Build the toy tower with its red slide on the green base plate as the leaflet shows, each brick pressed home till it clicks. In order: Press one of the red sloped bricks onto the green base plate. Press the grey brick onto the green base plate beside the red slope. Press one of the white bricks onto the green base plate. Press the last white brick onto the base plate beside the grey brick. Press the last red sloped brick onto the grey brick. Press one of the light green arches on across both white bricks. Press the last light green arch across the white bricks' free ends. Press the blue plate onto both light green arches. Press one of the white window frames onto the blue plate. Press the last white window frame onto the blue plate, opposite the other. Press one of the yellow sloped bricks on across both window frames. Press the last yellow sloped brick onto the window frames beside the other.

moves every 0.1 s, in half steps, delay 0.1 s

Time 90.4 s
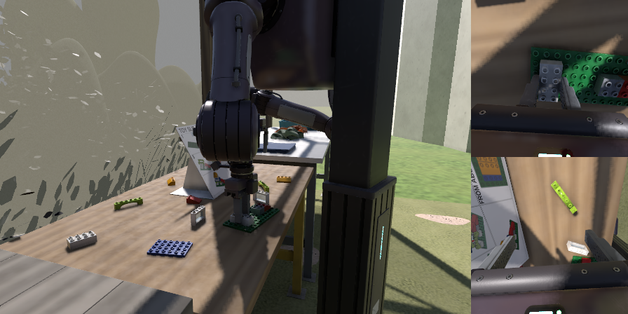C511 R516552536500600500593500463110e590523493 L506587451500600499554501584030e500513363

L503502496500502500500
L506504493500506500500
L503510495500504500500
L500516498500498500500
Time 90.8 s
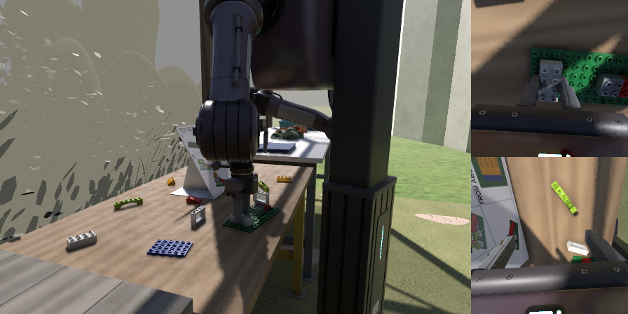C511 R516552536500600500593500463110e590523493 L506588451500600500555500583030e500512363

L500520498
L500524498
hold
L500522498
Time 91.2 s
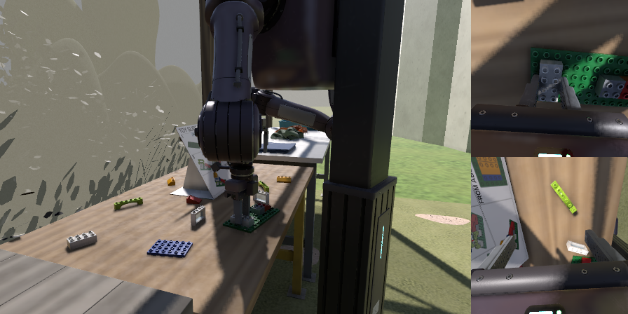C511 R516552535500600500593500463110e590523493 L506588451500600500555500584030e500513363

hold
hold
L500512498
L500504498500500500512
L500502498
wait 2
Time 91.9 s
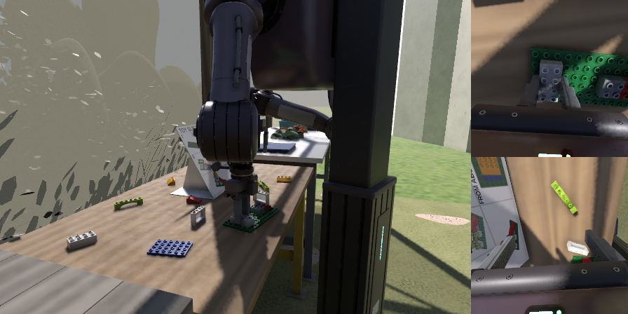C511 R516552536500600500593500463110e590524493 L506588451500600500555500584030e500513363

hold
hold
L502494498500500500540
L502476498500500500540
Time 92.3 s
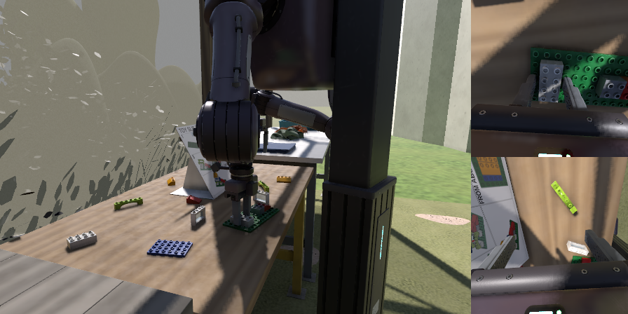C511 R516552536500600500593500463110e590523493 L506588451500600500555500584049e500512363

L498460498500498500530
L479458494500486500500
L455462489500470500500
L434474484500452500500
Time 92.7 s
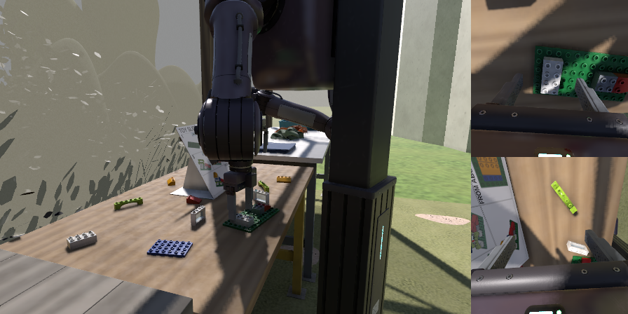C511 R516552536500600500593500463110e590523493 L504581450500600500551500586082e502511361

L420484480500438502500
L415492477500432502500
L411496478500430502500
L411498478500432502500
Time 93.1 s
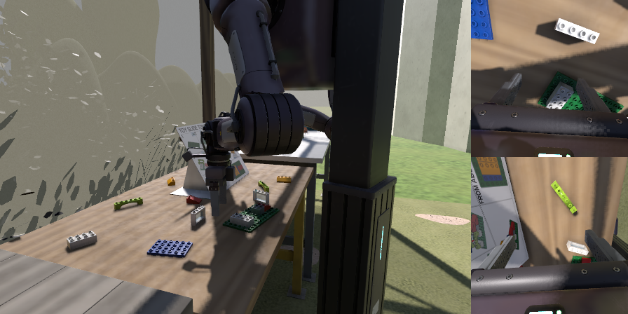C511 R516552536500600500593500463110e590523493 L487577446500600500510500600086e517510362

L411498478500432502500
L413500478500432500500
L413500478500432500500
L410500480500432502500
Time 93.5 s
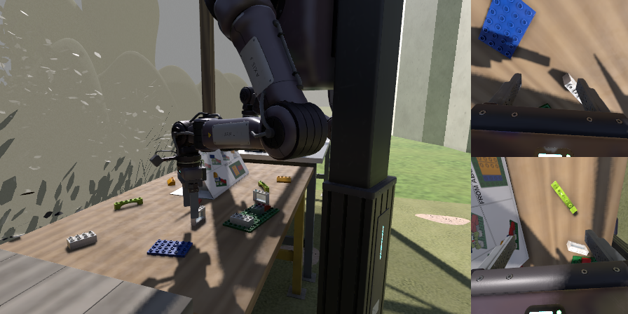C511 R516552536500600500593500463110e590523493 L465577440501600500452501588086e527516378

L410500480500432502500
L413498478500432502500
L415498478500432502500
L413498478500432502500
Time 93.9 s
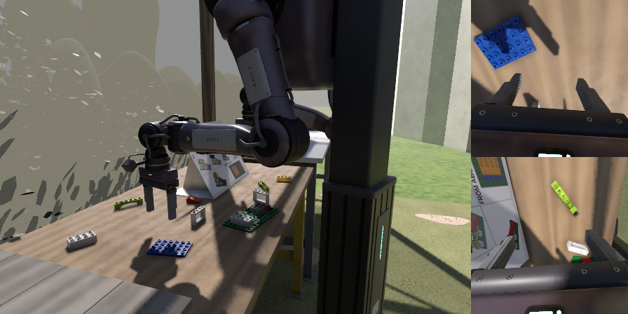C511 R516552536500600500593500463110e590523493 L448577436501600500418501557086e522520387

L413498478500434500500
L413498478500434500500
L413500478500432502500
L413500476500432502500
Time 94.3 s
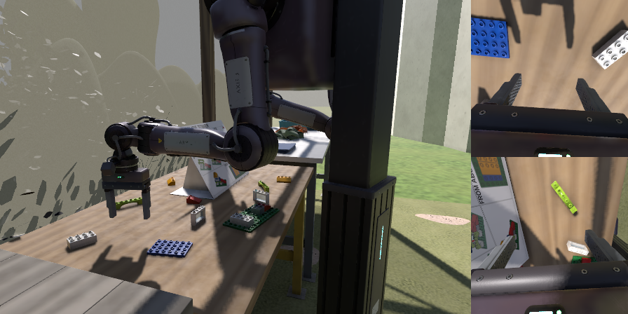C511 R516552536500600500593500463110e590523493 L426577431501600500400501502086e504524398

L415500477500434502500
L424502480500436502500
L434504482498440500500
L451506488500452500500
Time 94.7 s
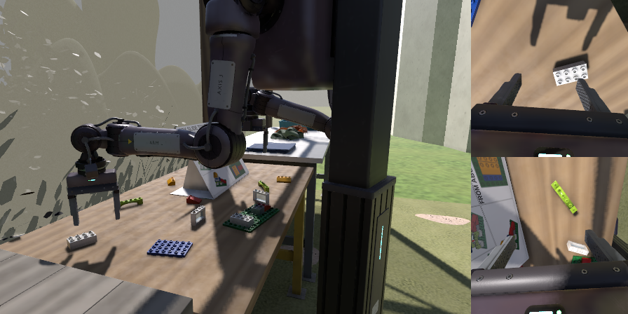C511 R516552536500600500593500463110e590523493 L407578427501600500412501453086e489523405

L467506491500464502500
L487506495500478502500
L498504498500490502500
L502504500
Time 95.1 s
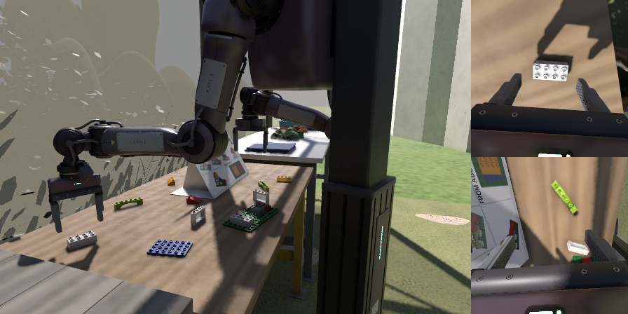C511 R516552536500600500593500463110e590523493 L401580425500600500426501433086e485522409

L502500500
hold
hold
L503510496
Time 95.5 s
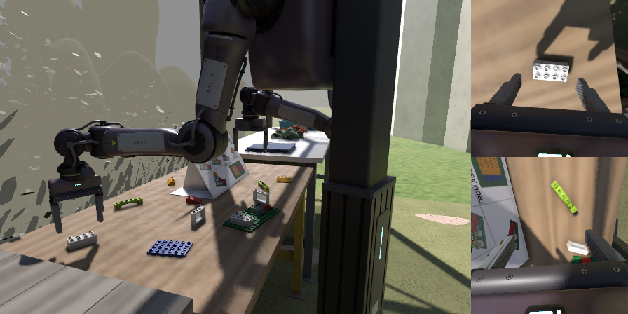C511 R516552536500600500593500463110e590523493 L401580425500600500426500432086e485522409

L505522495500502500493
L507528497
L504530499
L502526498
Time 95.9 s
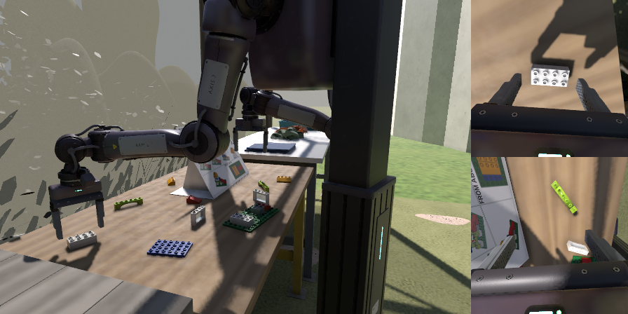C511 R516552536500600500593500463110e590523493 L401585425500600500426500433086e486522411

L502518500
L504512501
L502506498
hold
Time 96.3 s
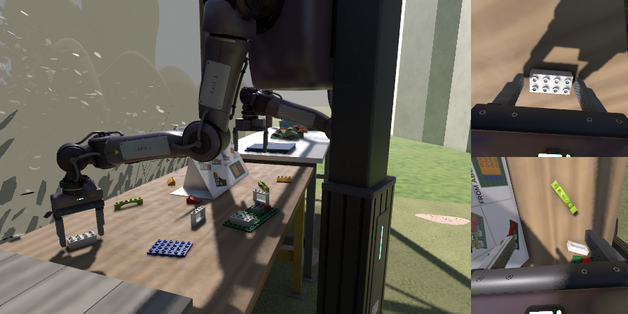C511 R516552536500600500593500463110e590523493 L402590425500600500426500433079e486522414

hold
L500498500498500500460
L502498498498500500460
L502498498500500500460
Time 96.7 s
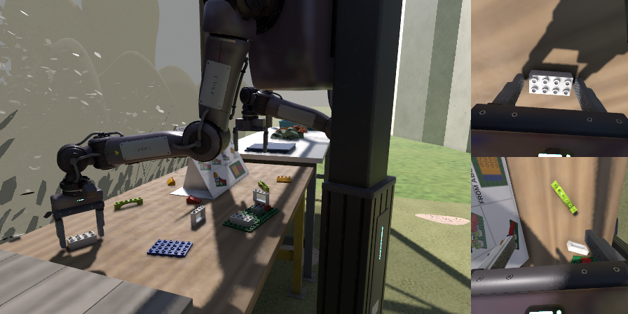C511 R516552536500600500593500463110e590523493 L402590425500600499426500433079e486522414

L502498498502500500460
L502498500500500500460
L502498500500500500490
L500498500500500500490
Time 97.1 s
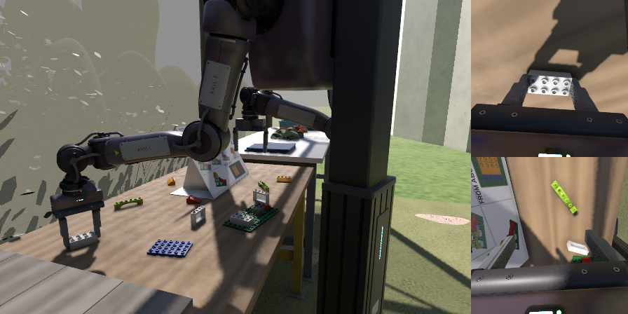C511 R516552536500600500593500463110e590523493 L402590425501600500426500433062e486522414

L500498500500500502490
hold
hold
L502498498
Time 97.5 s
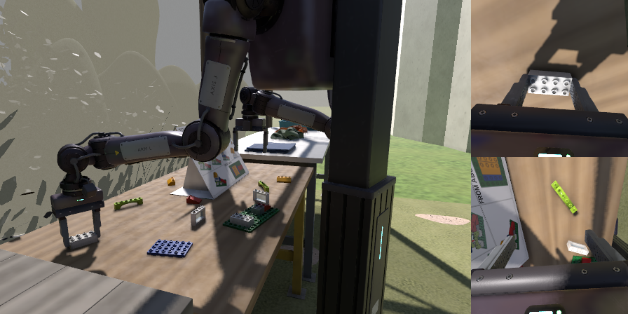C511 R516552536500600500593500463110e590523493 L402590425500600500426500433062e486522414

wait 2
L504480499500506500500
L510460502500516500500
L531446508500524500500
L556442517500530498500
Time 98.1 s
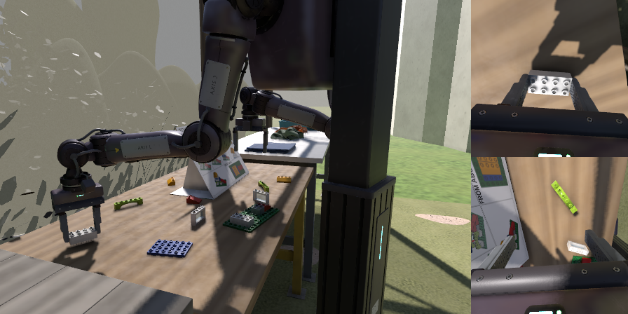C511 R516552536500600500593500463110e590523493 L403584425500600499421499439062e489523408

L586454530500534498500e557508440
L610470539500534498500
L620484541500534500500
L622494541500534500500
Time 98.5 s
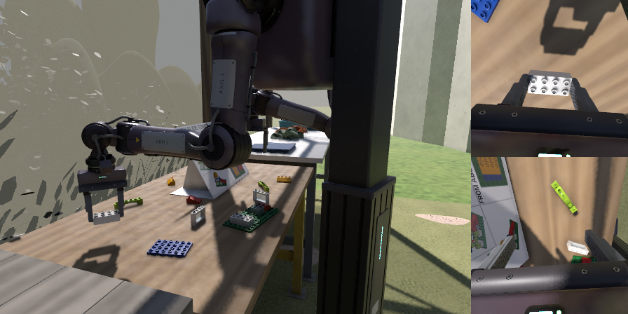C511 R516552535500600500593500463110e590523493 L420576431500600499409500458062e499524398

L622500543500534498500
L620500543500534498500
L618500541500534498500
L618500541502534498500
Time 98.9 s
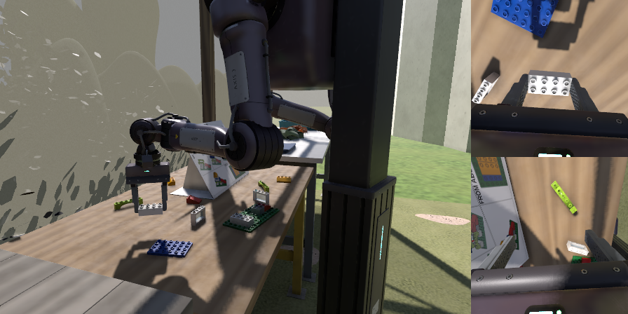C511 R516552536500600500593500463110e590523493 L446575440500600499401500484062e512521385

L620500541502534498500
L620500543500534500500
L618500542500534500500
L618498542502534498500
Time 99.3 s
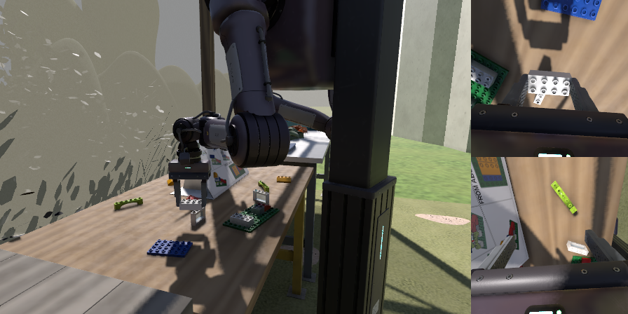C511 R516552536500600500593500463110e590523493 L473575449500600499400500510062e510517372

L618500542502534498500
L618502541500534498500
L605506536500532498500
L589510533500530500500
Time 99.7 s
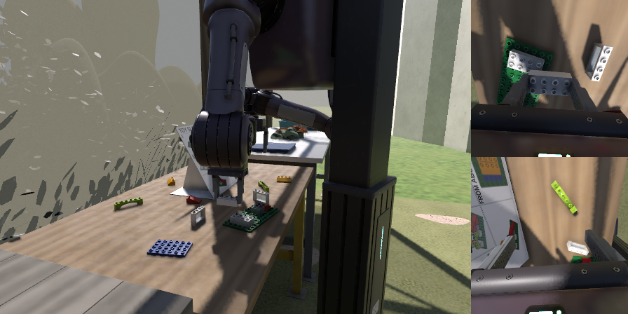C511 R516552536500600500593500463110e590523493 L499576458500600499407500536062e495517372

L566516526500526500500
L542520517502520500500
L522516511502510498500
L507510504500504498500
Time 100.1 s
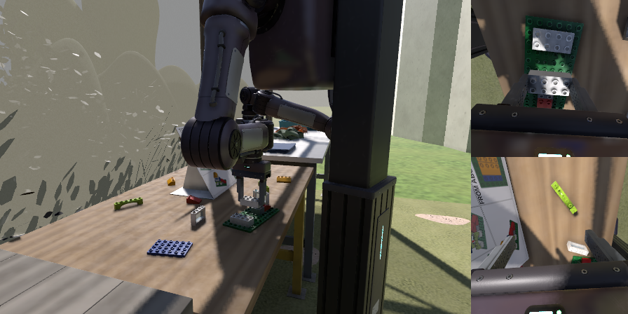C511 R516552536500600500593500463110e590523493 L514579463500600499415500553062e492520380

L500504500500502500500
hold
hold
hold
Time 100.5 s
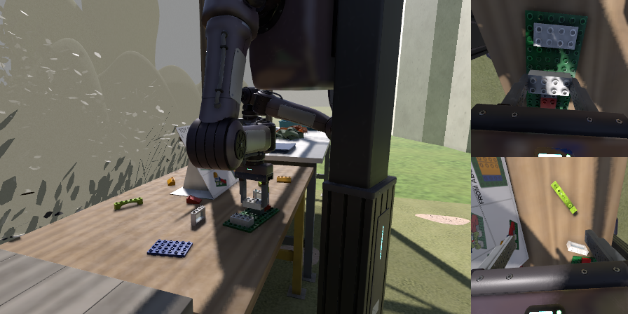C511 R516552536500600500593500463110e590523493 L515581464500600500417501555062e493520380

hold
L499502496
L495506495
L495508495
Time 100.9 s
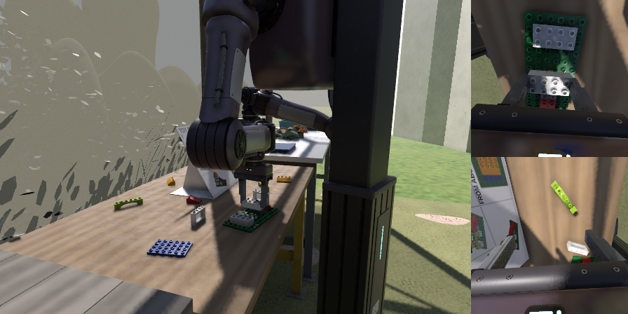C511 R516552536500600500593500463110e590523493 L514581464500600500417500555062e494520379

L499508496
L500512498502498502500
L500516500
L502518500500500500500
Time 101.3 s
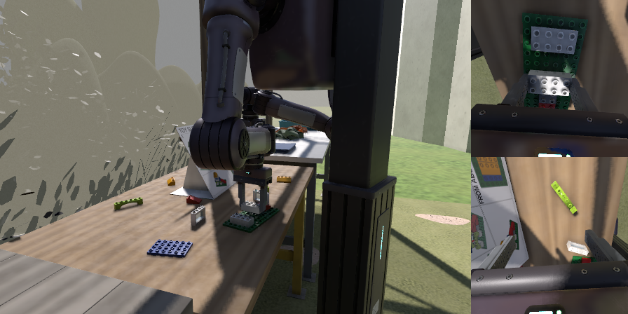C511 R516552536500600500593500463110e590523493 L514584463499600500416499555062e495520379

L502516500
L502510500
L502504500
hold
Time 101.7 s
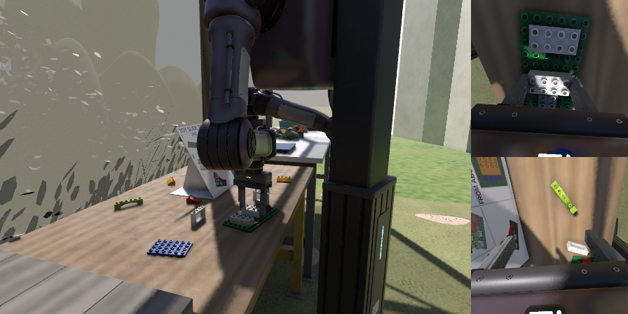C511 R516552536500600500593500463110e590523493 L514587464500600500416500555062e498520379

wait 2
L502502498
L502504498
L500504498
L498502500
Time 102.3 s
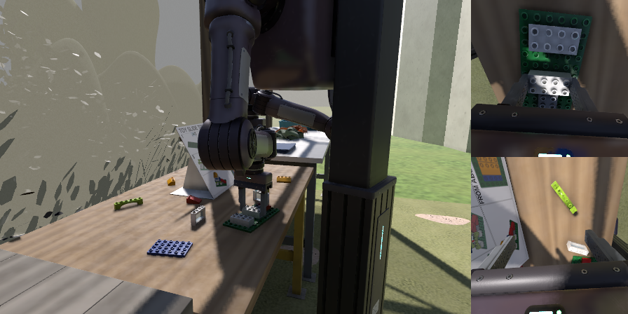C511 R516552536500600500593500463110e590523493 L515588464500600500416500555062e499520379

L498502502500498500500
L502504498500500500500
L505504497500504500500
L503510495
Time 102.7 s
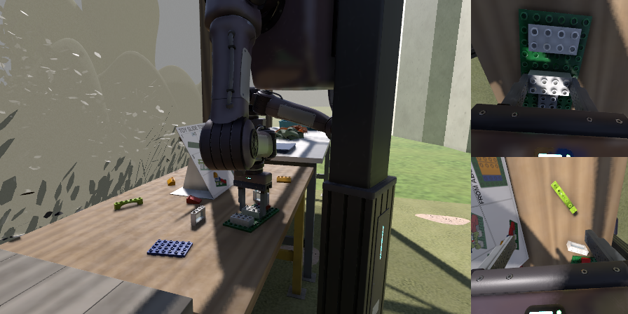C511 R516552536500600500593500463110e590523493 L514588464500600500416500554062e499520379

L501516496500500500500
L499522496
L499526496
hold
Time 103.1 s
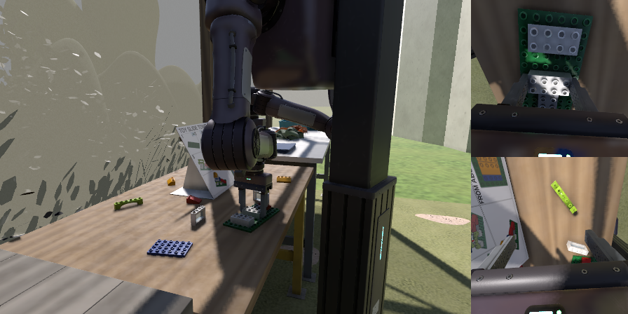C511 R516552535500600500593500463110e590523493 L515588464500600500416500555062e500520379

hold
L499514496
L499506496500500500512
L501504496
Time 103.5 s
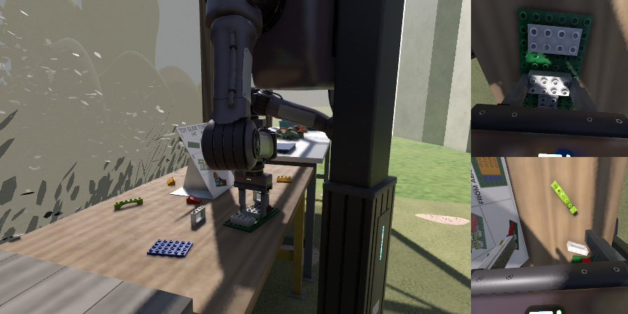C511 R516552536500600500593500463110e590523493 L515588464500600500416500555062e500520379

hold
hold
hold
L500498498
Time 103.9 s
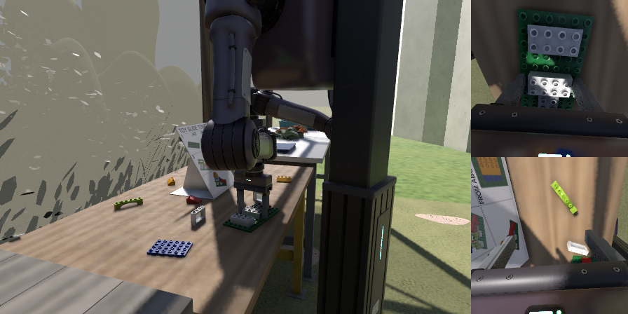C511 R516552536500600500593500463110e590523493 L515589464500600500416500555074e500520379

L500496498
L500486498
L500474498
L500468498
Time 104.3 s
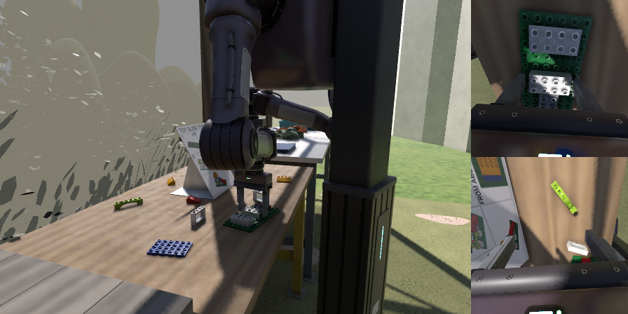C511 R516552536500600500593500463110e590523493 L515587464500600500416500555074e499520379

L500470500
L500478500
L500488498
hold
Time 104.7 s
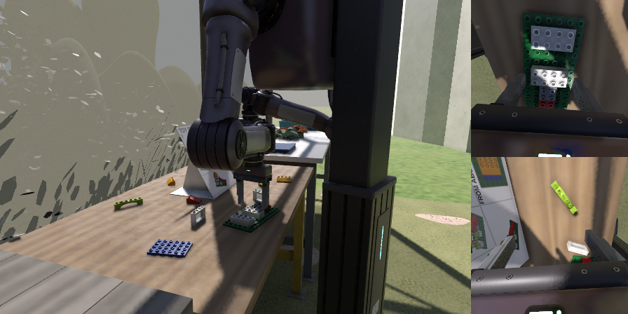C511 R516552536500600500593500463110e590523493 L514581464500600500416500555074e494520380

hold
hold
B502496500
B506488498
B509480497
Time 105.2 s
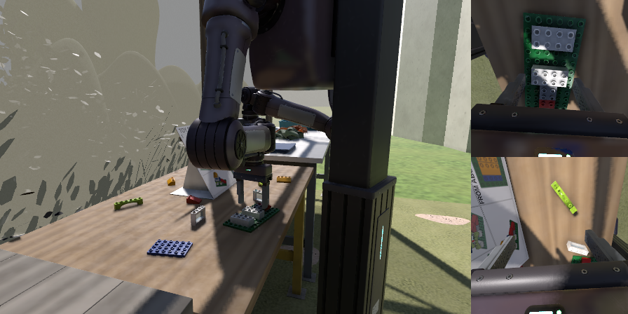C511 R516552536500600500593500463110e590523493 L514581464500600500416500555074e494520380

B509480498
L505498505
hold
hold
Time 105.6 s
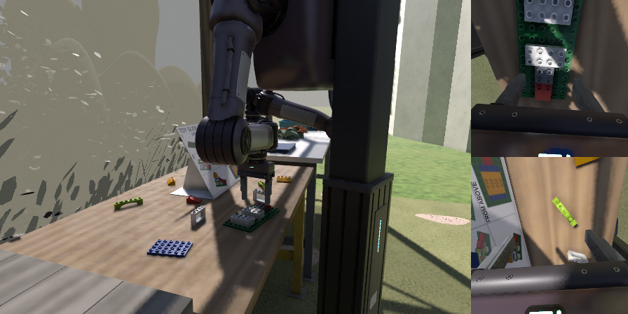C511 R520553546500600499593500462110e593523500 L518581474500600499417500555074e496520388

hold
hold
hold
hold
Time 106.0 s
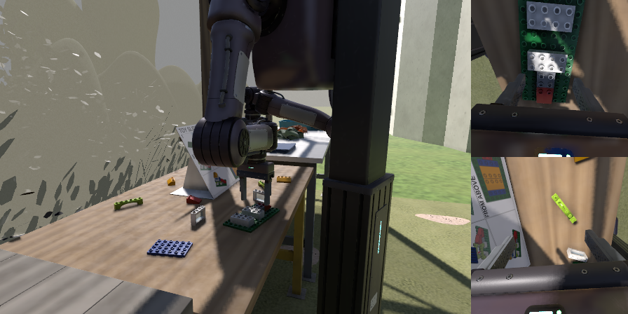C511 R519551542500600500593500462110e593523500 L517581471500600500417500555074e496520387

hold
hold
hold
hold
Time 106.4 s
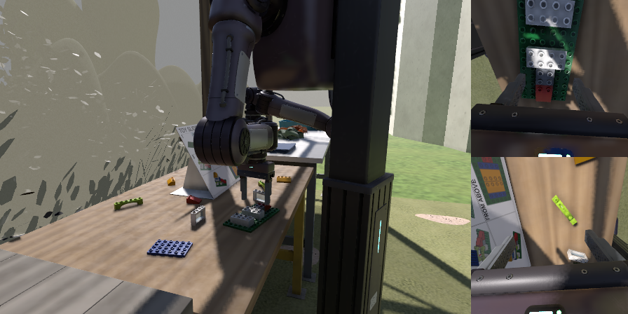C511 R519552543500600500593500462110e593523500 L517581471500600500417500555074e496520388

hold
Le500502508
L502498498500502500471
L500492498500514500500
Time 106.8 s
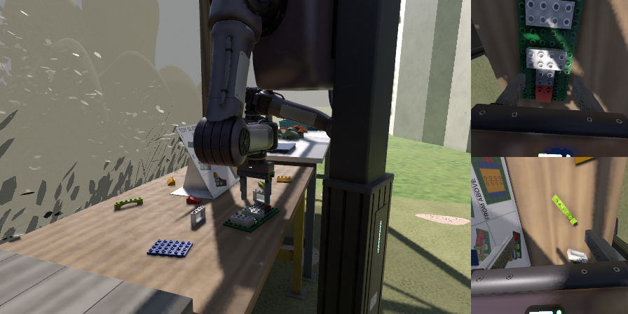C511 R519552543500600500593500462110e593523500 L517581471500600500417500555074e496520388

L498486498500528500500
L490486500500546500500
L480486500500562500500
L472490498500568500500
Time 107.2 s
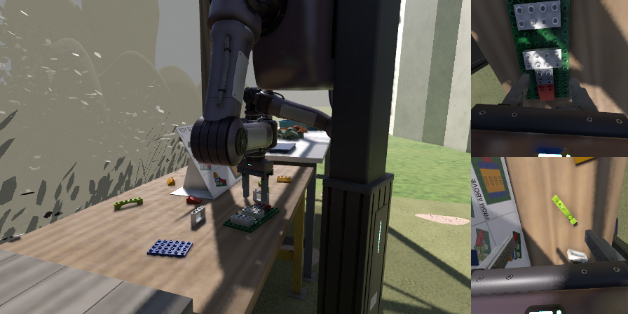C511 R519552543500600500593500462110e593523500 L516579472500600500430500572055e494520388

L467492499500568500500
L465494499500568500500
L464496499500570500500
L463498503500570500500
